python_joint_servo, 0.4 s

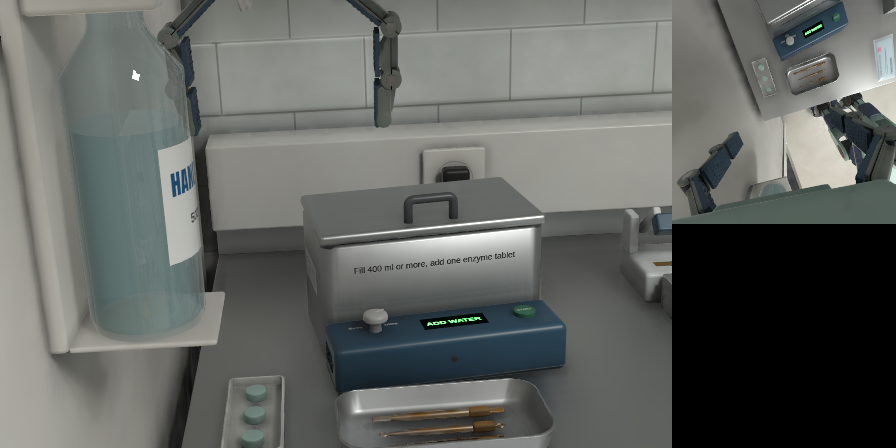R joints -49 20 3 72 -4 86 54, 363 391 324, 5 -1 -100, -4 -100 1, 138. Torso joints 381. Camera -406 374 515, 94 -2 -34, -4 -100 -4
arm.servo_j([-0.854, 0.349, 0.047, 1.259, -0.061, 1.508, 0.946])
arm.gripper.move(0.138)
torso.move(0.381)

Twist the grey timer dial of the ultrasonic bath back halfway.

arm.servo_j([-0.579, 0.358, 0.220, 1.463, -0.255, 1.213, 0.975])
torso.move(0.380)
